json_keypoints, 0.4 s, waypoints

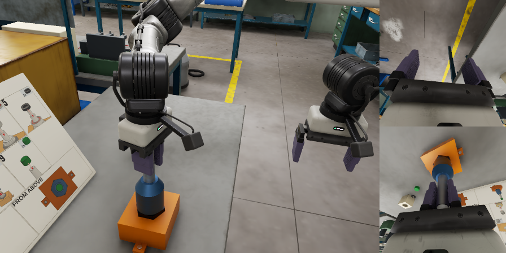R 573 -371 977, 0 0 -100, 97 -23 0, 22. L 448 -35 968, 0 0 -100, 0 -100 0, 94. Camera 960 -215 1319, -83 -17 -53, -23 97 4
{"right": {"points": [573.5, -370.8, 1096.7, 553.2, -366.1, 976.7, 593.7, -375.6, 976.7]}, "left": {"points": [447.7, -35.0, 1088.2, 447.6, -92.0, 968.3, 447.6, 22.0, 968.2]}}

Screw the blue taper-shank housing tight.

{"right": {"points": [573.0, -370.8, 1097.6, 555.6, -349.9, 977.6, 591.0, -391.5, 977.6]}, "left": {"points": [447.4, -34.9, 1088.2, 447.4, -91.9, 968.2, 447.3, 22.1, 968.2]}}
